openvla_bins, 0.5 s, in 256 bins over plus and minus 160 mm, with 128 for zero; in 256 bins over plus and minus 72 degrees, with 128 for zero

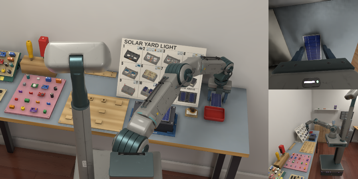R 423 50 2074, -3 73 68, 98 14 -11, 68. Base. Camera 1453, 3 -73 -69

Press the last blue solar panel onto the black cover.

128 129 129 128 128 128 101 128 128 128
